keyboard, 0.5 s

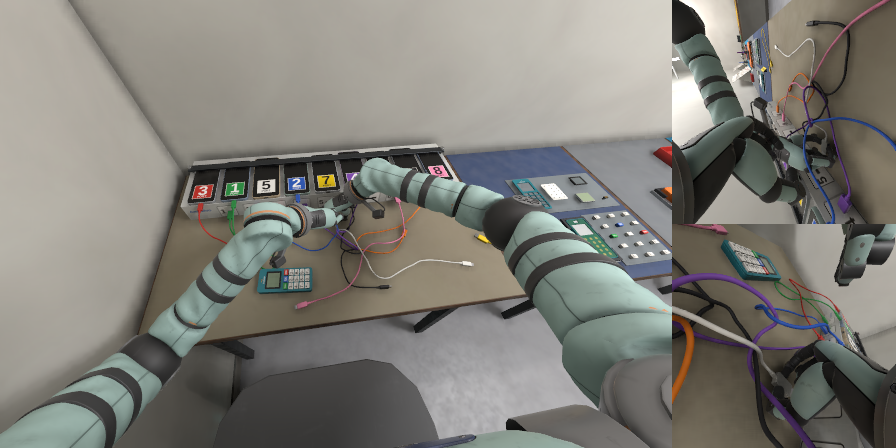R 6 571 414, -2 99 11, -99 0 -14, 5, tips 15 25 90, 16 49 92, 6 37 54. L -26 463 354, -10 70 71, -99 0 -14, 18, tips 14 -18 91, 14 -61 92, 5 -37 62. Base. Head -9 46. Camera 1331, 2 82 58, 100 -2 0

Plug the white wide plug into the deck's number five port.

R> a16 r24 x5 L> d2 f3 w21
